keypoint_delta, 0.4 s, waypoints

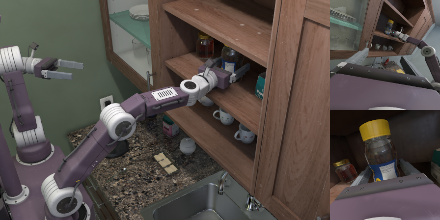R 232 684 1264, 68 0 73, 73 0 -68, 94. L -379 747 1352, 98 7 -17, -16 -16 -97, 110. Camera 1446, -2 57 82, 100 3 0

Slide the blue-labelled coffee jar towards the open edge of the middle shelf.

R501500500529500473470501527 L500500500501500500501500500
